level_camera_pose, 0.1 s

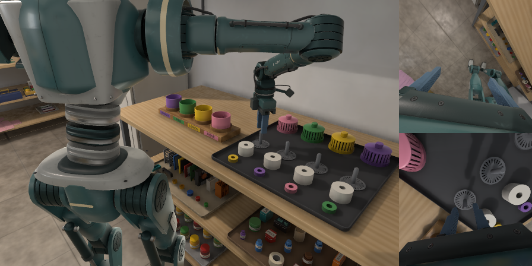R 219 425 875, 1 100 -1, 12 -1 -99, 34. L -510 245 976, 0 100 0, 99 0 -17, 110. Base. Camera 502, -1 45 89, 100 2 0
R555606469501600499512499401034 L373561494500600500599500483110 B500500500

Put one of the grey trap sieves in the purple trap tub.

R555612469500600499513499401034
